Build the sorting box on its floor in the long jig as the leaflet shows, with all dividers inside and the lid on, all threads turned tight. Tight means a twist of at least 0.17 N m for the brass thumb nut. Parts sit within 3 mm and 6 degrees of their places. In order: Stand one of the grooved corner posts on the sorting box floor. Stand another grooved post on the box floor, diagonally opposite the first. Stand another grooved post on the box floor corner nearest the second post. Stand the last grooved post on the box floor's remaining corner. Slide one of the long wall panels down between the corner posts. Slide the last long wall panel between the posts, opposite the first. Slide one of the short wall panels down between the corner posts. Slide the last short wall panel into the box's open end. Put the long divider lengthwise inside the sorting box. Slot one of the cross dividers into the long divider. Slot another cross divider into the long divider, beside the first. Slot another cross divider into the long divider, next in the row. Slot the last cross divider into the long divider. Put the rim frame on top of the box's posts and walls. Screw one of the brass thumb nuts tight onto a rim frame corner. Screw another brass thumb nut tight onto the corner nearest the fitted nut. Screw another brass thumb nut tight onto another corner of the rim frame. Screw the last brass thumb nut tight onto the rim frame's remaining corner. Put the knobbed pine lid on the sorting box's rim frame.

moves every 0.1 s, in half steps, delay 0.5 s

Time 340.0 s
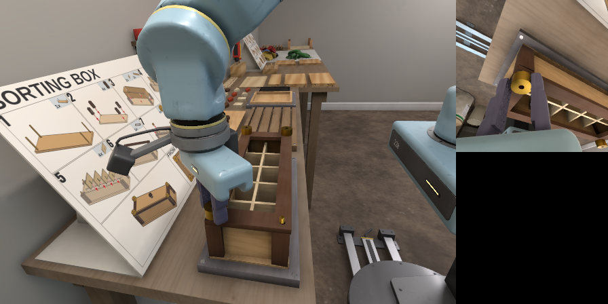C527 R489556318499600501449499586032e556459321

R500500484498384501500
R502500485498386501500
R503498489500384500500
R507498490500384500500
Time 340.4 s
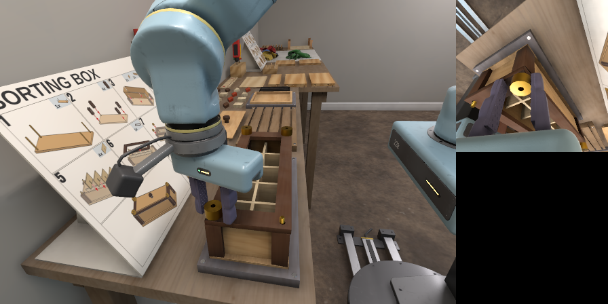C527 R487556316500600501406500533032e553458327

R509500489501386502500e488496539
R512500492501386502500e488496539
R513500496500388500500
R514500498500386500500
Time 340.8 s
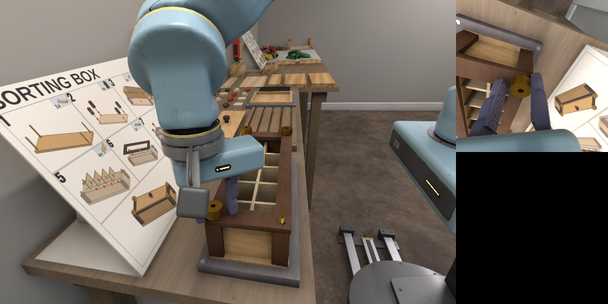C527 R488556313500600500415500447032e550457334

R513500503500386500500
R512500507500386500500
R513500509498388501500
R511500509498388501500
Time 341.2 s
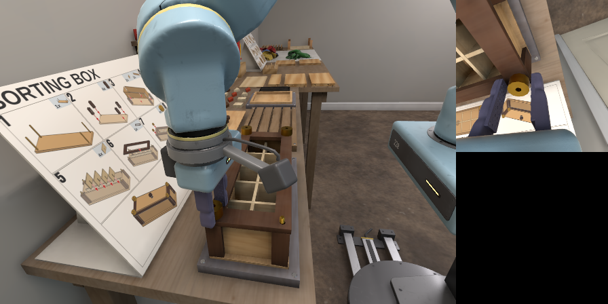C527 R490556311500600500486500401032e548456342

R508498512501390502500
R504500513501390502500
R502500514500390500500
R498500515500392500500
